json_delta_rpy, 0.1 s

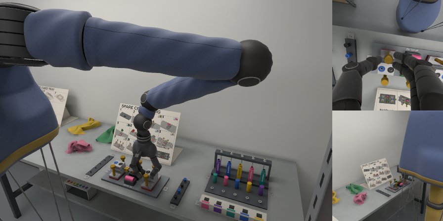R 407 -348 901, 0 0 -100, -8 100 0, 27, tips 0 -26 177, 15 24 178, -15 24 178. Base. Camera -276 -783 1543, 83 40 -38, 42 -91 -3

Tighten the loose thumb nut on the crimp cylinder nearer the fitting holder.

{"arm": {"position": {"x": 0.2, "y": 0.9, "z": 0.6}, "rotation": {"roll": 0.0, "pitch": 0.0, "yaw": 10.0}}}
